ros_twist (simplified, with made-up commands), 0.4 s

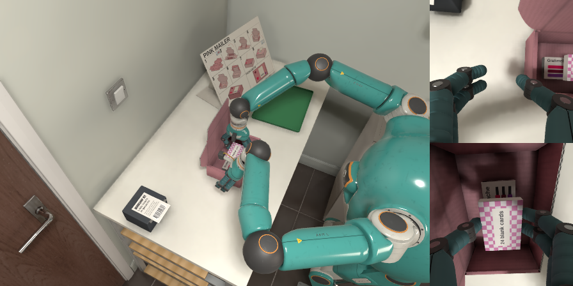R 580 -23 881, 0 0 -100, -100 -3 0, 50, tips 0 -34 145, 12 33 147, -12 33 147. L 547 158 942, 43 2 -90, 2 -100 -1, 39, tips 0 29 145, 12 -28 147, -12 -28 147. Base. Camera 321 694 1880, 28 -56 -78, -90 -45 0

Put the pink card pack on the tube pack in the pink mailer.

right_twist: {linear: {x: 0.002, y: 0.001, z: -0.086}, angular: {x: 0.00, y: 0.00, z: 0.00}}
right_gripper: {position: 0.035}
right_thumb: {thumb_x: 0.000, thumb_y: 0.000, thumb_z: 0.000}
right_index: {index_x: 0.000, index_y: 0.000, index_z: 0.000}
right_middle: {middle_x: 0.000, middle_y: 0.000, middle_z: 0.000}
left_twist: {linear: {x: 0.000, y: 0.000, z: 0.000}, angular: {x: 0.00, y: 0.00, z: 0.00}}
left_gripper: {position: 0.039}
left_thumb: {thumb_x: 0.000, thumb_y: 0.000, thumb_z: 0.000}
left_index: {index_x: 0.000, index_y: 0.000, index_z: 0.000}
left_middle: {middle_x: 0.000, middle_y: 0.000, middle_z: 0.000}
cmd_vel: {linear: {x: 0.000, y: 0.000}, angular: {z: 0.000}}
